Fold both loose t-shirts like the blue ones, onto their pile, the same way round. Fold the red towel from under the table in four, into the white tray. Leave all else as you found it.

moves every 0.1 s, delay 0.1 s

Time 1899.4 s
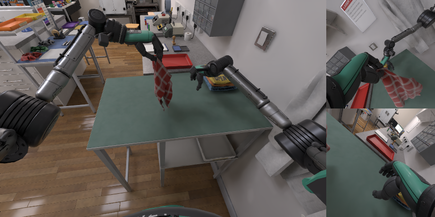C546 R547602398496598517478483596059t515510624i521584625m504584625r487584621l472587609e593572292 L497558375546588508413547485000t516452621i522443625m504446625r487449622l473448609e433552294 E492545

hold
hold
hold
hold
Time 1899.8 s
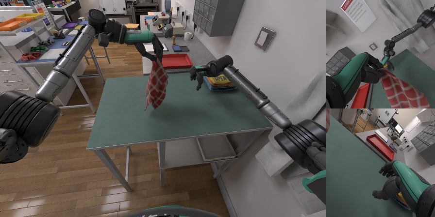C546 R547602398496598517478483596059t515510624i521584625m504584625r487584621l472587609e592572291 L497558375547588508413547485000t516452621i522443625m504446625r487449622l473448609e433552294 E492545

hold
hold
hold
hold
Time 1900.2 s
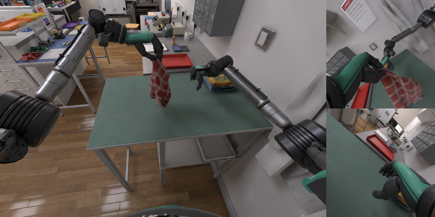C546 R547602398496598517478483596059t515510624i521584625m504584625r487584621l472587609e593572291 L497558375547588508413547485000t516452621i522443625m504446625r487449622l473448609e433552294 E492545

hold
hold
hold
hold
